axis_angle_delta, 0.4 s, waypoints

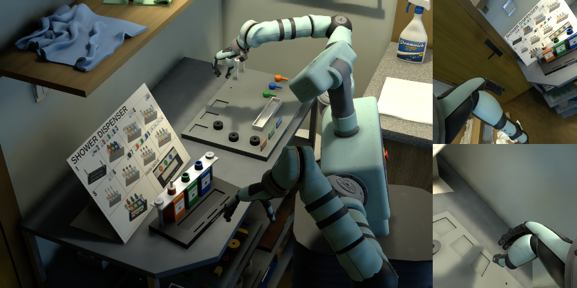R 486 -455 171, 5 0 -100, 96 -28 4, 18, tips 13 24 105, 20 55 105, 6 55 105. L 301 382 315, 0 0 -100, -100 0 0, 81, tips 13 10 103, 18 -89 104, 3 -90 105. Base. Camera 203 1410 1329, 13 -78 -61, -99 -15 -2

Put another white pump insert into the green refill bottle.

right position: -1.8 -14.4 -0.3; rotation: -0.98 -0.14 -0.13 0.8; gripper: 1.8; thumb: 0.0 0.0 0.0; index: 0.0 0.0 0.0; middle: 0.0 0.0 0.0
left position: 0.0 0.0 0.0
base: 0.0 0.0 0.0
